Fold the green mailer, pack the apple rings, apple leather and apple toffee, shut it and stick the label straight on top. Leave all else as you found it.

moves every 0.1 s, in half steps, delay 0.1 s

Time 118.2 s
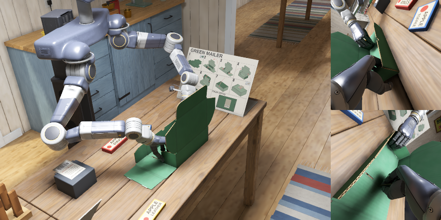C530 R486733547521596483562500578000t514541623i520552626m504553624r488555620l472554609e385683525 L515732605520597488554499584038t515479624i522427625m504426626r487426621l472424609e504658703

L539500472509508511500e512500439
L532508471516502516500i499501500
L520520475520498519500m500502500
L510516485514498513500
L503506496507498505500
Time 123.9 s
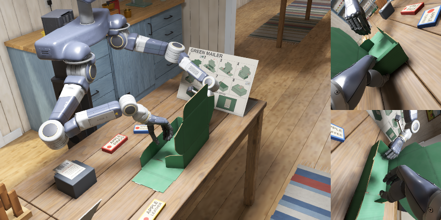C530 R484712559518596480581497559026t515527625i520568626m504567626r488567621l473570609e388681523 L525734599499600493561506579004t517451621i521432625m504432624r488434621l472433609e505664683

R492480589502554492500r499501500e572582552
R492478589504556491500 Lt501478488i500520494r500504499
R493478582505552493500e604582584
R493486550503534496500e568552565
R495496516e524518528
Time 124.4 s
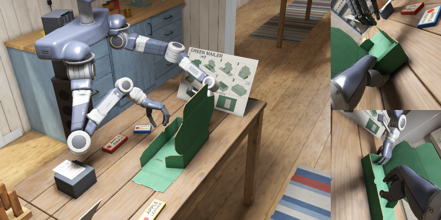C530 R483706582513596477598490515026t515527625i520568626m504567626r487568621l473570609e409701540 L525734599499600493561506579004t517451621i522432625m504433624r487434621l472433609e505664683

hold
hold
hold
hold
hold
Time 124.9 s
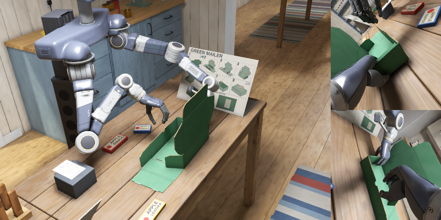C530 R482706582513596476599490512026t515527625i520568626m504567626r487568621l473570609e409702540 L525734599499600493561506579003t517451621i522432625m504433624r487434621l472433609e505664683

L496498502
R498500501 Lt500479489i498520493m500507498r501505499l500501500
hold
hold
hold
R515506515496496493500t500506500i501494500m500495500r500495500l500495500 Lt500478488i500521492m500508497r500505498l500501500
